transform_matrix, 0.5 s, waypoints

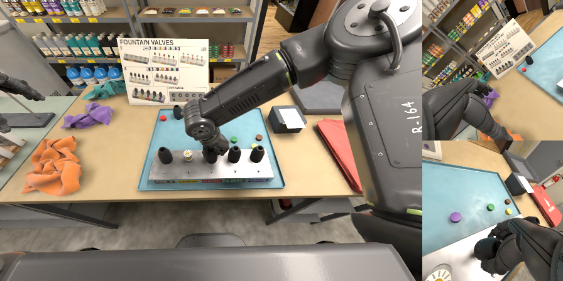R 405 -8 86, -13 26 -96, 45 -85 -29, 38, tips 10 15 104, 22 65 105, 5 66 105, -8 36 47, -18 35 42. L 382 403 307, 0 0 -100, -100 0 0, 81, tips 13 10 103, 18 -89 104, 3 -89 105, -11 -90 102, -24 -88 86. Base. Head -1 53. Camera 127 1 528, 60 -2 -80, -2 -100 0
right matrix: 0.883 0.449 -0.134 0.405 0.469 -0.845 0.257 -0.008 0.002 -0.289 -0.957 0.086; gripper: 0.038; thumb: 0.010 0.015 0.104; index: 0.022 0.065 0.105; middle: 0.005 0.066 0.105; ring: -0.008 0.036 0.047; little: -0.018 0.035 0.042
left matrix: 0.001 -1.000 -0.001 0.382 -1.000 -0.001 -0.003 0.403 0.003 0.001 -1.000 0.307; gripper: 0.081; thumb: 0.013 0.010 0.103; index: 0.018 -0.089 0.104; middle: 0.003 -0.089 0.105; ring: -0.011 -0.090 0.102; little: -0.024 -0.088 0.086
base: 0.000 0.000 0.000
head: -0.024 0.924

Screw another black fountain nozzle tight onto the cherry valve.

right matrix: 0.934 0.341 -0.106 0.405 0.357 -0.892 0.278 -0.009 0.001 -0.298 -0.955 0.086; gripper: 0.023; thumb: 0.021 0.031 0.101; index: 0.018 0.057 0.104; middle: 0.005 0.058 0.104; ring: -0.009 0.035 0.047; little: -0.018 0.034 0.043
left matrix: 0.001 -1.000 -0.002 0.381 -1.000 -0.001 -0.004 0.402 0.004 0.002 -1.000 0.308
